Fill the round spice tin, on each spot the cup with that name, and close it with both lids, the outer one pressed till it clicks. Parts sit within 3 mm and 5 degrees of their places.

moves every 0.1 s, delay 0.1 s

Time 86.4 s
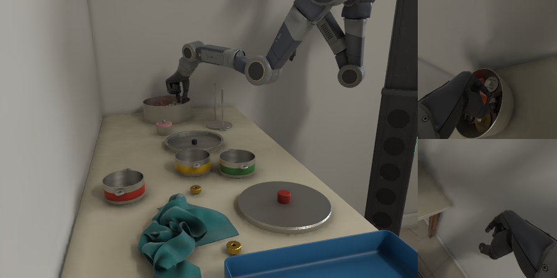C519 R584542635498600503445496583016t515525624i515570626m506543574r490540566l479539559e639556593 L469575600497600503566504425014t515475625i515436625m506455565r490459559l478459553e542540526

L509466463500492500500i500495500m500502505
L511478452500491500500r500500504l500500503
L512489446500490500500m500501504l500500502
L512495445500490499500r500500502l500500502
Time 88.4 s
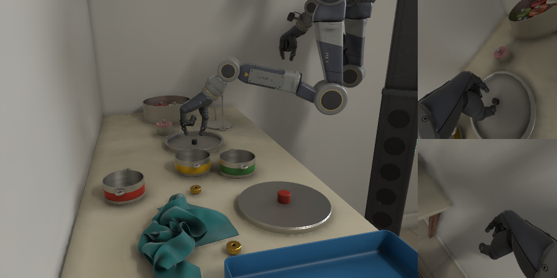C519 R583542634498600503445496583016t515525624i515570626m506543574r490540566l479539559e639556593 L485587520497600500598503481021t515478625i515428625m506457574r490460566l478461559e586555500

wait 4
L501499500
hold
L501499500
hold
hold
L501506500t501493499i500505500
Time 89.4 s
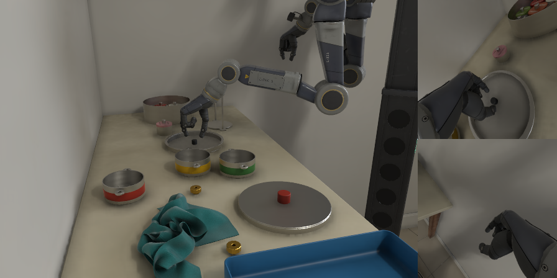C519 R584542634498600503445496583016t515525624i515570626m506543574r490540566l479539559e639556593 L485587520496600500598504481021t515478625i515428625m506457574r490460566l478461559e587555500

L502512499
L502513499t500494500i500505500
L501508499t500496500i500505500
L501504500t500497500i500505500
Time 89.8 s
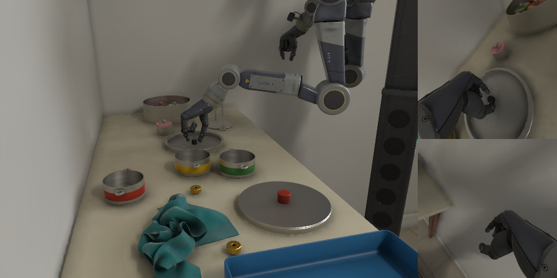C519 R584542634498600503445496583016t515525624i515570626m506543574r490540566l479539559e639556593 L486592520496600500598504481011t515471624i515434625m506457574r490460566l478461559e588555499

Lt500496500i500505500
Lt500496500i500505500
Lt499496500i500505500
Lt500498499i500504499
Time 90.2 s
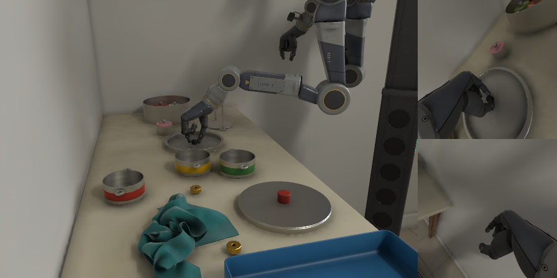C519 R584542634498600503445496583016t515525624i515570626m506543574r490540566l479539559e639556593 L486592520496600500598504481006t515468625i515439626m506457574r490460566l478461559e588555499

Lt501491497i502509497m500500498r500500498l500500499
Lt502485495i503515494m500500497r500500497l501500497
Lt502483494i503516494m500500497
Lt501482494i502516494m500500497r500500497l501499497
Lt501485495i501513495m500500497r500500497
L501497499t501493498i501506498m500500497l500500498
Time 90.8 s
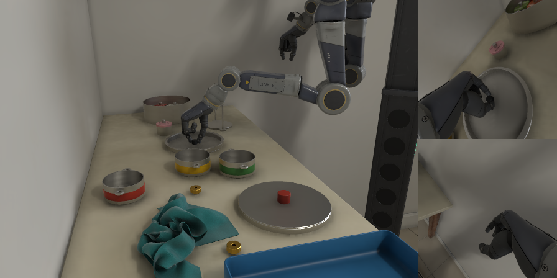C519 R584542634498600503445496583016t515525624i515570626m506543574r490540566l479539559e639556593 L486593520496600500598504481004t515467624i516440625m506457570r490460562l479460556e588555499

L501487500i501506498m500500497r500500497l500500498
L500473500i501507498m500500497l500500498
L500459500m500500497r500499498l500499498
L500448500t501492498i501508498m500500497r500499498l500499498
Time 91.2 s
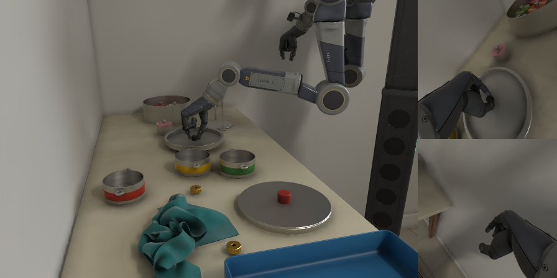C519 R583542634498600503445496583016t515525624i515570626m506543574r490540566l479539559e639556593 L486585520496600500598504481005t515467624i516439625m506456566r490460559l479460553e585556500

L501444500t501490497i501510497m500499498
L500444502t501488496i502512496m500499498r499499498l500499499
L496447510t501486496i502513496
L492452521t502485496i503515495r500499499
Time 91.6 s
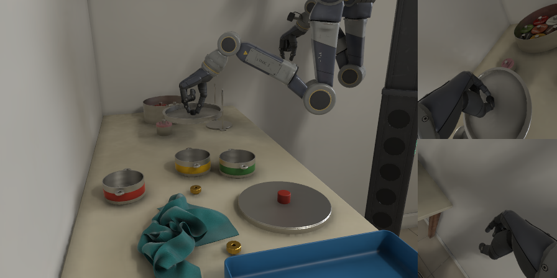C519 R584542634498600503445496583016t515525624i515570626m506543574r490540566l479539559e639556593 L485561521496600501598504481004t515467624i516440625m507455564r490459557l478458551e572555503

L487464534t502483495i503516494r500498499
L483476544
L481487549
L481493550e472488515
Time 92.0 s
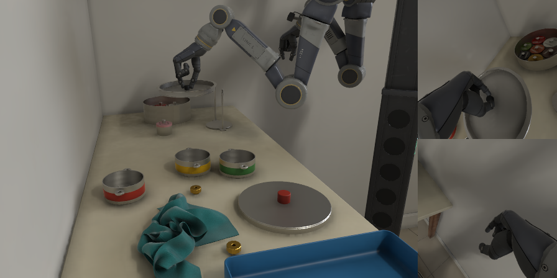C519 R583542634498600503445496583016t515525624i515570626m506543574r490540566l479539559e639556593 L479548537497600500598503481004t516466624i516440625m507455563r490457556l478458551e556551511

L480497551
L480498550
L481499551
L480499551
